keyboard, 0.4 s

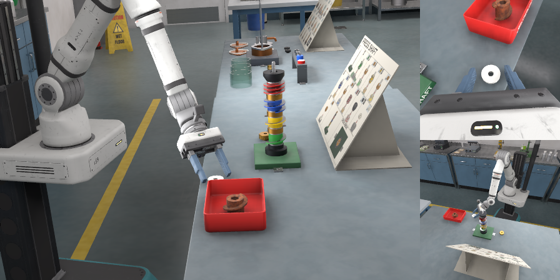R -26 584 1391, 34 65 -68, -89 0 -45, 57. Camera 1383, -2 33 94, 100 7 0

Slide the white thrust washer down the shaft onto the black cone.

> f2 x31
